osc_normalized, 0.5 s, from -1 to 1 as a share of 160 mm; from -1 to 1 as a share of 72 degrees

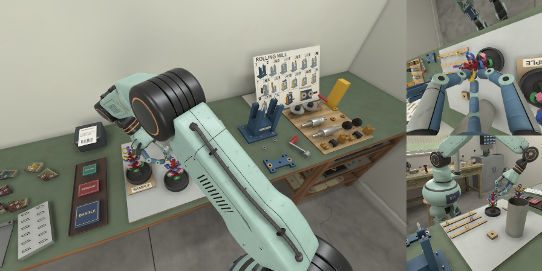R 472 29 158, -47 -36 -80, 70 39 -59, 15, tips 0 -16 147, 13 8 146, -13 8 146. Base. Camera 37 164 736, 56 -40 -73, -58 -82 0

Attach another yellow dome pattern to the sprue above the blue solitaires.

[0.042, 0.021, 0.065, 0.000, 0.000, 0.000, 0.72, 0.000, -0.013, -0.001, 0.010, 0.002, 0.000, -0.009, 0.008, 0.000, 0.000, 0.000, 0.000]
